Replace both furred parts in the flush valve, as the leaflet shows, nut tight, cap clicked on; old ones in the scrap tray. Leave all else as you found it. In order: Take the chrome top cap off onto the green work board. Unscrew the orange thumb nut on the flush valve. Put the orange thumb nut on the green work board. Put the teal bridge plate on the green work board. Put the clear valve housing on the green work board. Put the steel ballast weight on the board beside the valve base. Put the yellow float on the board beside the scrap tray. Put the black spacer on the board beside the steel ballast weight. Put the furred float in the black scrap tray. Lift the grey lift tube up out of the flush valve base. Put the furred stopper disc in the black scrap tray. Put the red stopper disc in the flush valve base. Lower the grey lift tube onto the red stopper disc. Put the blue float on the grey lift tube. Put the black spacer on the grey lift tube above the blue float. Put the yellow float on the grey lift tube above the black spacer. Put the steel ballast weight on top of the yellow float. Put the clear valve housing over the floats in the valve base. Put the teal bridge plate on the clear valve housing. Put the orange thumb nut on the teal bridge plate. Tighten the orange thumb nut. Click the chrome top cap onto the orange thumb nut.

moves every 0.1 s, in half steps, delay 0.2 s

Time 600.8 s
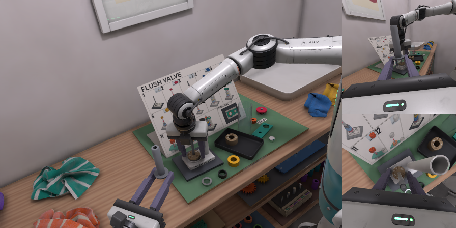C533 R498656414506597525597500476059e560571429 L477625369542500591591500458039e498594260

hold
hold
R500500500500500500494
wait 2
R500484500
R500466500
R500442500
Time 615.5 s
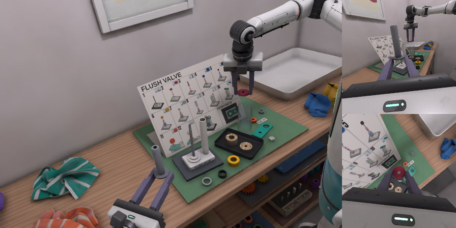C533 R549622457508596525596500471045e613551468 L477625369542500591591500458039e498594260

R416482430499496502500
R416484430
R416486430
R416490430501498502500
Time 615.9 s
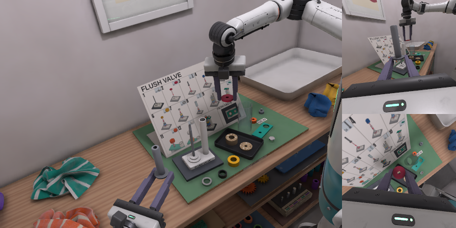C533 R531618441508597525596500472045e592548460 L477626369542500591591500458039e498594260

R416494430501496502500
R416496430
R415498432
R420502435501496502500
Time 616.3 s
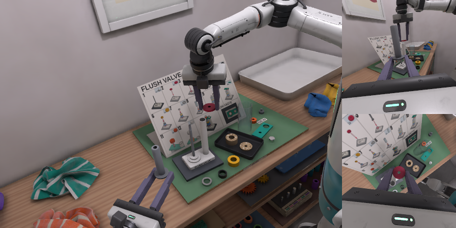C533 R510616424508597525596499474045e574548444 L477626369542500591591500458039e498594260

R439504451
R460504469
R480504489
hold
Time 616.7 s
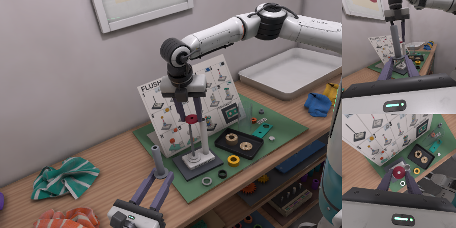C533 R499617414507596525597500475045e563551429 L477626368542500591591500458039e498594260

hold
hold
R499508498
R499516498
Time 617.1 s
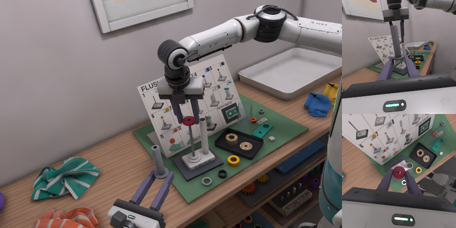C533 R498617414506597525597500475045e562551429 L477625369542500591591500458039e498594260

R499522498
R500522500
R500526500
R501530502
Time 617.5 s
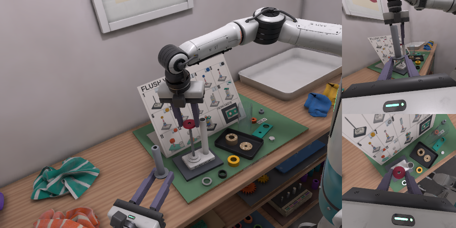C533 R498621414506597525597500475045e562553429 L477626369542500591591500458039e498594260

R500534500
R500540500
R500554500
R500568500
